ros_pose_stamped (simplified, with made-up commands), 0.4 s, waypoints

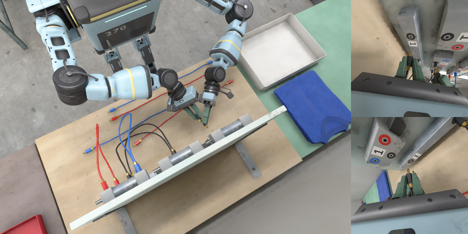R 594 82 1021, 70 32 -64, -18 -79 -58, 15. L 616 123 945, 72 -60 -35, 9 -41 91, 15. Base. Camera 783 -145 1853, -26 17 -95, 47 88 3
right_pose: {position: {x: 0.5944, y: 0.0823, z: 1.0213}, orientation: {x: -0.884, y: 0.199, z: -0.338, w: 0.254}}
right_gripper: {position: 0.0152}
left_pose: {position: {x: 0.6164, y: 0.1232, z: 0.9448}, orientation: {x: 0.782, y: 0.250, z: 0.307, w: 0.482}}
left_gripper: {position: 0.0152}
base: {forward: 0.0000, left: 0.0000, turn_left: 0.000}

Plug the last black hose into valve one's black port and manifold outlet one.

right_pose: {position: {x: 0.6322, y: 0.1266, z: 1.0233}, orientation: {x: -0.878, y: 0.130, z: -0.337, w: 0.315}}
right_gripper: {position: 0.0001}
left_pose: {position: {x: 0.6290, y: 0.1105, z: 0.9267}, orientation: {x: 0.767, y: 0.214, z: 0.303, w: 0.524}}
left_gripper: {position: 0.0003}
base: {forward: 0.0001, left: 0.0000, turn_left: 0.000}
